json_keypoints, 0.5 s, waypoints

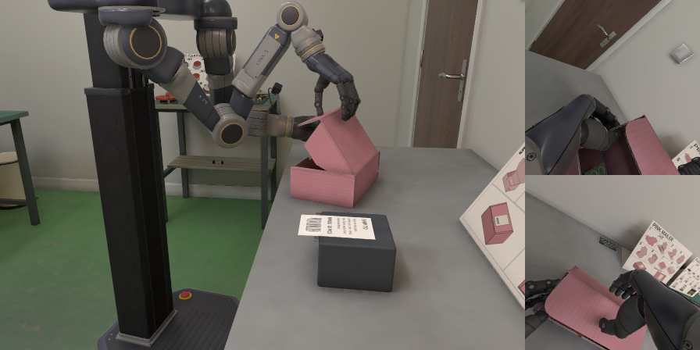R 464 7 989, -5 1 -100, 98 -18 -5, 52, tips 15 14 124, 21 80 126, 4 81 125, -13 81 122, -27 84 109. L 474 114 927, 90 -43 -5, -42 -90 10, 0, tips 15 -39 124, 21 -53 125, 4 -54 126, -13 -54 121, -26 -51 109. Base. Camera 587 -973 1158, -28 91 -32, 96 29 -1
{"right": {"points": [469.8, 5.4, 1109.1, 429.0, 13.4, 990.9, 499.6, 0.3, 987.5], "thumb": [15.2, 13.6, 124.3], "index": [21.2, 80.4, 125.6], "middle": [3.9, 80.7, 125.4], "ring": [-13.0, 81.2, 121.7], "little": [-27.3, 83.6, 109.2]}, "left": {"points": [366.0, 165.4, 933.0, 470.3, 105.3, 928.2, 478.6, 123.4, 926.2], "thumb": [15.2, -38.9, 124.3], "index": [21.5, -52.6, 125.5], "middle": [4.4, -54.2, 125.7], "ring": [-12.7, -54.0, 121.3], "little": [-26.4, -51.2, 108.9]}, "base": [0.0, 0.0, 0.000]}

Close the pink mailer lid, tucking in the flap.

{"right": {"points": [459.0, 7.9, 1091.1, 429.5, 13.3, 969.6, 499.0, 0.4, 972.8], "thumb": [15.2, 12.4, 124.5], "index": [21.2, 79.1, 125.6], "middle": [3.9, 79.4, 125.4], "ring": [-12.9, 80.7, 121.7], "little": [-27.3, 82.1, 109.2]}, "left": {"points": [366.5, 165.1, 931.6, 470.6, 104.8, 926.9, 479.0, 122.8, 924.8], "thumb": [18.9, -54.2, 119.2], "index": [20.5, -49.6, 124.5], "middle": [4.0, -50.0, 124.0], "ring": [-12.2, -50.2, 119.8], "little": [-34.4, -51.4, 109.1]}, "base": [-0.1, -0.2, -0.001]}
